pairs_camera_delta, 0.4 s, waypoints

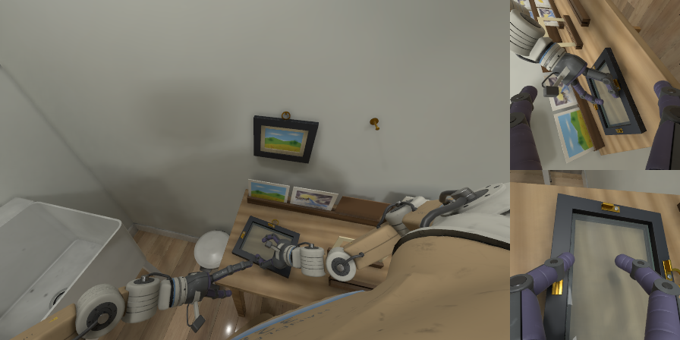R 25 296 706, -57 19 80, 41 -78 48, 45, tips 0 -31 146, 0 30 147. L -51 312 532, 82 16 55, -43 80 41, 126, tips 0 75 146, 0 -74 147. Base. Head -31 43. Camera 741, 0 -72 -69

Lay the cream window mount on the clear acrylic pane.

R: position x=-2 y=-24 z=-28 grip=+1 thumb thumb_x=+0 thumb_y=+0 thumb_z=+0 index index_x=+0 index_y=+1 index_z=+0 | L: position x=+0 y=+0 z=+0 | head pan=+0.1 tilt=+0.1
